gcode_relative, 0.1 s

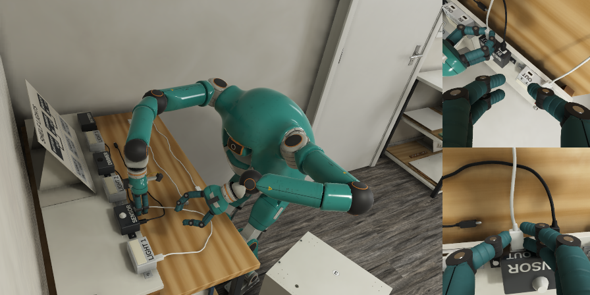R 612 32 67, 0 7 -100, 21 98 7, 11, tips 0 -14 143, 12 13 146, -12 15 145. L 552 202 155, 66 -45 -61, -1 80 -60, 29, tips 0 24 145, 12 -22 147, -12 -23 147. Base. Camera 1056 827 985, -58 -58 -57, -77 63 13

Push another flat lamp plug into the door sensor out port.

T1 G91 G1 X2.9 Y-0.7 Z0.0 A0.0 B0.0 C0.0 S0.0
M100 (base) -0.4 0.0 0.0
